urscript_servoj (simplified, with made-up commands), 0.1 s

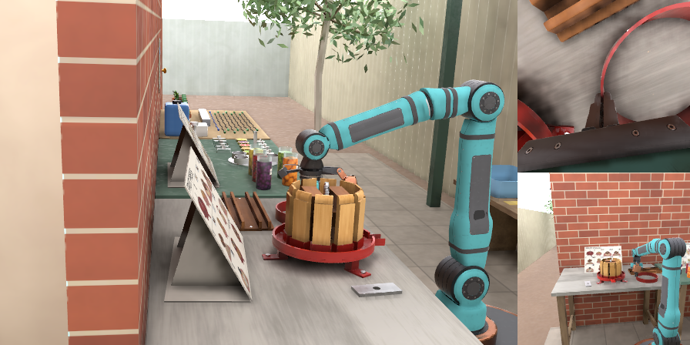R joints 0 -3 112 0 71 -164, 608 1 34, 0 0 -100, -27 -96 0, 3. Camera 1168 1720 594, -22 -95 -23, -98 22 4
servoj([-0.0024, -0.0558, 1.9593, -0.0011, 1.2375, -2.8691])
rq_move(249)

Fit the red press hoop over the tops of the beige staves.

servoj([-0.0009, -0.0562, 1.9562, -0.0011, 1.2411, -2.8700])
rq_move(255)
